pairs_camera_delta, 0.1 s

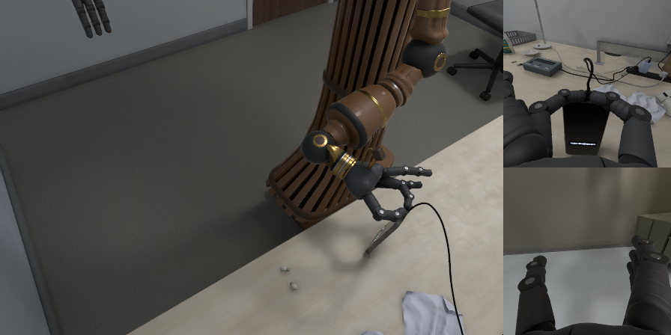R -414 -383 1001, 0 67 74, 54 62 -56, 126, tips 0 -75 145, 23 74 147, 0 74 147, -23 74 147. L 329 91 831, 77 58 -27, -63 58 -53, 5, tips 0 13 129, 23 -102 128, 0 -10 132, -23 -102 130. Camera 849, 0 -67 -74

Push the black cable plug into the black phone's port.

R: position x=+0 y=+0 z=+0 | L: position x=+20 y=+16 z=-7 rotation rx=+5.2 ry=-5.1 rz=+3.9 grip=-5 thumb thumb_x=+0 thumb_y=-15 thumb_z=-10 index index_x=+0 index_y=-1 index_z=+0 middle middle_x=+0 middle_y=+21 middle_z=-16 ring ring_x=+0 ring_y=-2 ring_z=-1
